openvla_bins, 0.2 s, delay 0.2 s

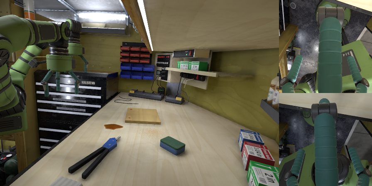R -304 3 596, -5 98 20, 59 19 -78, 102. L -348 -111 823, -6 98 20, 61 19 -77, 102. Camera 367, 6 -98 -20

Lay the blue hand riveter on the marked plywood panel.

136 132 125 133 143 129 255 128 128 128 128 128 128 255
